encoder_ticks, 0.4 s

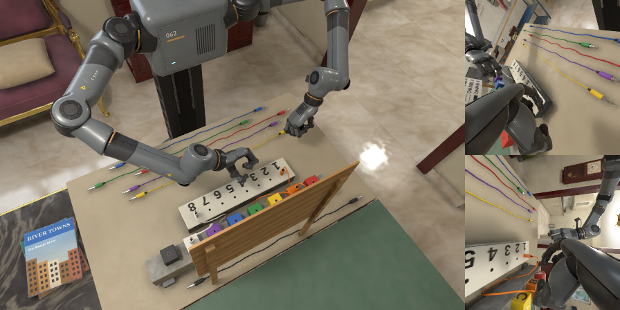R joints 67 62 -86 98 -31 26 41, 562 -3 1014, 60 41 -68, -53 84 4, 13, tips 17 26 108, 26 66 109, 6 44 75, -13 40 66. L joints 70 94 -92 109 -63 40 93, 485 261 978, 32 22 -92, 4 97 24, 13, tips 17 -26 108, 26 -67 109, 6 -44 75, -13 -41 67. Torso joints 721. Base. Camera 931 -297 1896, -44 26 -86, 47 88 3
2808,2753,1066,3160,1697,2345,2518,13,17,26,108,26,66,109,6,44,75,-13,40,66,2842,3112,1000,3288,1327,2503,3111,13,17,-26,108,26,-67,109,6,-44,75,-13,-41,67,721,0,0,2048

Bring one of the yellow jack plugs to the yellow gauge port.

2888,2793,1000,3131,1644,2550,2516,13,17,26,108,26,67,109,6,44,75,-13,41,66,2842,3055,993,3242,1351,2638,3038,13,17,-25,107,26,-67,109,6,-44,74,-13,-41,66,721,0,0,2048
